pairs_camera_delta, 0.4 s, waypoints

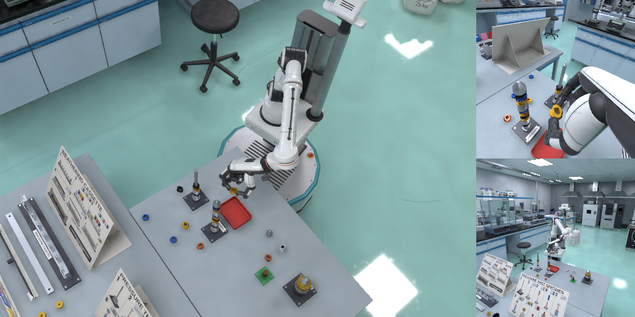R -21 136 1801, -30 79 54, -83 -49 25, 12, tips 24 42 154, 25 87 156, 9 64 89, -14 60 79, -31 60 72. Base. Camera 1805, 8 -54 -84

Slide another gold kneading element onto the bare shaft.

position x=-52 y=-55 z=-2 rotation rx=-1.5 ry=+13.8 rz=+21.3 grip=-12 thumb thumb_x=+1 thumb_y=+8 thumb_z=-2 index index_x=+1 index_y=-8 index_z=-3 middle middle_x=+0 middle_y=-1 middle_z=+0 ring ring_x=+0 ring_y=+0 ring_z=+0 little little_x=+0 little_y=+0 little_z=+0
